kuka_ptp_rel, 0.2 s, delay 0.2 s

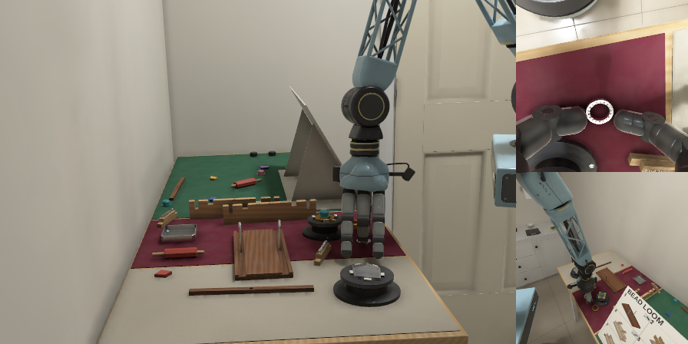R joints -21 25 12 137 4 16 -71, 428 255 11, -2 11 -99, -14 98 11, 26, tips 0 -27 158, 30 107 170, 0 22 160, -30 108 170. Torso joints 488. Base. Camera 225 1454 468, 33 -91 -25, -94 -33 -4

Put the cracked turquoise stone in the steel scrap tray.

PTP_REL {A1 1.71, A2 -3.09, A3 0.15, A4 -0.36, A5 -2.16, A6 0.54, A7 -2.88}
GRIP(32.8)
SET_index({index_x 0.0, index_y 2.7, index_z -2.5})
SET_ring({ring_x 0.0, ring_y 2.2, ring_z -1.9})
